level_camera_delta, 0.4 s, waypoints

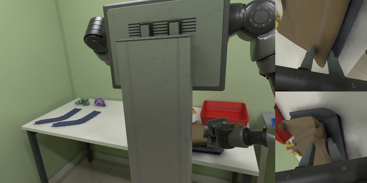R 333 573 868, 10 76 65, -32 64 -70, 30. L 146 575 927, 20 77 61, -23 64 -73, 30. Base. Camera 636, -2 30 95, 100 8 0

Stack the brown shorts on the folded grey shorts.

R486431458500500500500 L487431458 B500500500
